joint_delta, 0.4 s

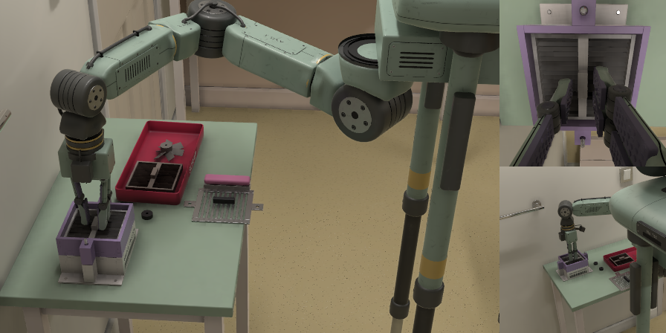R joints 35 99 -86 101 99 -92 -24, 713 142 829, 0 0 -100, -100 -2 0, 21. Torso joints 582. Base. Camera 328 1284 1690, 8 -84 -54, -100 -9 0

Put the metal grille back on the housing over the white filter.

R564511542572529476366507
